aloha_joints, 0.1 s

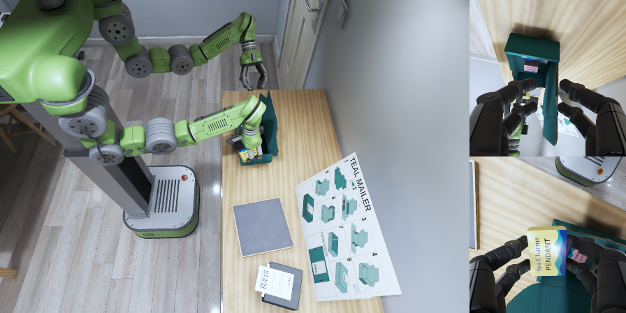R joints -10 -3 82 30 52 -139 -52, 541 -121 967, 1 -1 -100, -41 91 -1, 44, tips 18 -30 146, 18 30 146, -18 30 146, -18 -30 146. L joints 18 7 57 51 105 -144 -104, 579 173 1031, 16 -68 -71, 96 27 -5, 28, tips 18 22 146, 18 -22 146, -18 -22 146, -18 22 147. Torso joints 735. Base. Camera 475 -674 1867, 1 51 -86, 100 -2 -1
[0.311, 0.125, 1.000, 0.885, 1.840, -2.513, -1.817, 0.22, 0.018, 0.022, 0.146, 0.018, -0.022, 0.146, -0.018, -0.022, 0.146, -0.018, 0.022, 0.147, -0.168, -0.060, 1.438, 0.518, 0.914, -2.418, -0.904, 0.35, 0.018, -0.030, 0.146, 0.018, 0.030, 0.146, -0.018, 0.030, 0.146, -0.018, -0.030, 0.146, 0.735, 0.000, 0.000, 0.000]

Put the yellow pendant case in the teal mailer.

[0.311, 0.125, 1.000, 0.884, 1.841, -2.513, -1.817, 0.23, 0.018, 0.023, 0.147, 0.018, -0.022, 0.146, -0.018, -0.022, 0.146, -0.018, 0.022, 0.147, -0.263, -0.019, 1.442, 0.443, 0.878, -2.362, -0.673, 0.23, 0.018, -0.018, 0.143, 0.018, 0.011, 0.141, -0.018, 0.011, 0.141, -0.018, -0.011, 0.140, 0.735, 0.000, 0.000, 0.000]
